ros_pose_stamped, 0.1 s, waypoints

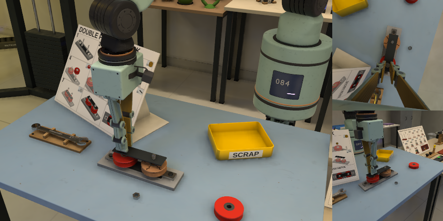R 898 -341 89, 0 0 -100, 100 6 0, 16. Camera 1529 75 635, -78 -36 -52, -42 91 0
pose: {position: {x: 0.8981, y: -0.3408, z: 0.0888}, orientation: {x: 0.687, y: 0.726, z: 0.000, w: 0.000}}
gripper: {position: 0.0158}

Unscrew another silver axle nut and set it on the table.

pose: {position: {x: 0.8980, y: -0.3400, z: 0.0894}, orientation: {x: 0.482, y: 0.876, z: 0.000, w: 0.001}}
gripper: {position: 0.0101}
